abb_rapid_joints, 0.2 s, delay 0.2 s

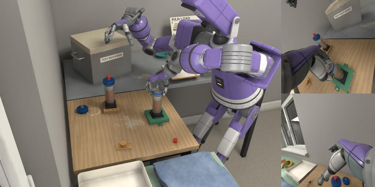R joints 37 62 38 124 -88 71 -135, 442 -301 361, 36 70 -62, 92 -17 35, 96, tips 15 -12 123, 21 106 124, 4 106 125, -13 107 122. L joints 145 17 -111 125 70 -44 65, 370 -103 149, -1 1 -100, -55 84 1, 42, tips 16 -18 124, 24 -74 125, 6 -74 125, -10 -41 59. Torso joints 413. Base. Camera 1072 714 818, -50 -68 -53, -81 59 0
T_ROB_R: MoveAbsJ [36.8,62.5,38.4,123.8,-87.9,70.7,-134.6], vmax, fine, tool0;
T_ROB_R: g_MoveTo 96.0;
T_ROB_R: Set_thumb [14.9,-12.0,123.1];
T_ROB_R: Set_index [21.1,105.6,124.2];
T_ROB_R: Set_middle [3.9,106.3,125.3];
T_ROB_R: Set_ring [-12.5,106.7,121.6];
T_ROB_L: MoveAbsJ [144.6,17.0,-110.6,125.2,69.8,-43.9,64.6], vmax, fine, tool0;
T_ROB_L: g_MoveTo 41.5;
T_ROB_L: Set_thumb [15.6,-17.5,124.2];
T_ROB_L: Set_index [23.8,-74.2,125.5];
T_ROB_L: Set_middle [5.7,-73.9,125.2];
T_ROB_L: Set_ring [-9.9,-40.8,58.9];
Set_torso [412.7];
Set_base [0.0,0.0,0.0];

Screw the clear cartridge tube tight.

T_ROB_R: MoveAbsJ [36.8,62.5,38.3,123.8,-87.9,70.7,-134.6], vmax, fine, tool0;
T_ROB_L: MoveAbsJ [135.2,21.5,-105.1,115.2,102.0,-38.9,-0.4], vmax, fine, tool0;
T_ROB_L: g_MoveTo 27.0;
T_ROB_L: Set_thumb [16.3,-32.0,122.3];
T_ROB_L: Set_index [22.9,-66.8,124.4];
T_ROB_L: Set_middle [5.9,-66.8,123.4];
T_ROB_L: Set_ring [-9.9,-41.7,56.8];
